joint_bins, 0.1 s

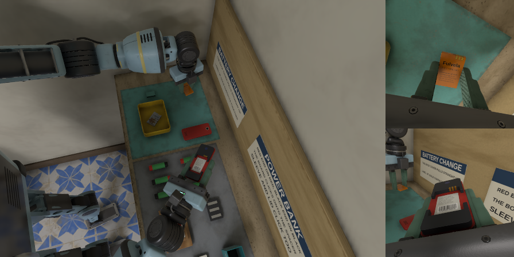R joints 18 9 -23 103 56 -21 114, 521 -34 168, 77 64 0, 59 -71 37, 46. L joints 67 17 -36 46 39 -89 108, 611 288 54, 3 -2 -100, 99 12 3, 33. Torso joints 501. Base. Camera 382 -185 797, 22 37 -90, 92 -39 7

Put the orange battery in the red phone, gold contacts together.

128 128 128 128 128 128 128 85 122 131 129 150 131 122 125 53 128 128 128 128
